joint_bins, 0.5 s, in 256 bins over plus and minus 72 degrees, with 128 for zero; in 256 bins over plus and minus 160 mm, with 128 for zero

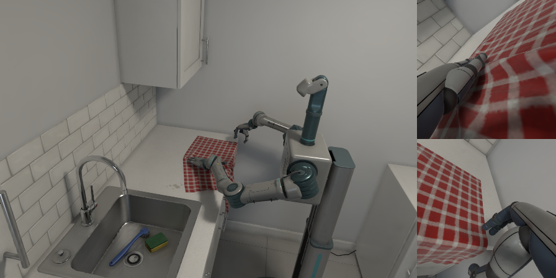R joints 124 136 66 131 -106 -82 53, 355 -526 978, 7 -7 -100, 85 -52 9, 60, tips 15 10 122, 23 85 123, 6 85 123, -9 32 79, -18 32 71. L joints 64 1 94 70 -134 -43 50, 561 -247 870, 18 -22 -96, -65 70 -28, 27, tips 56 -104 75, 27 -141 91, 4 -150 97, -17 -143 91, -40 -120 81. Torso joints 840. Camera 317 1232 1881, 12 -88 -47, -98 -17 5

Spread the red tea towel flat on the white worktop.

134 124 120 125 121 140 122 166 128 128 128 128 128 128 128 128 128 128 128 128 128 128 128 128 128 128 128 128 128 128 68 128 128 128 128 128 128 128 128 128 128 128 128 128 128 128 128
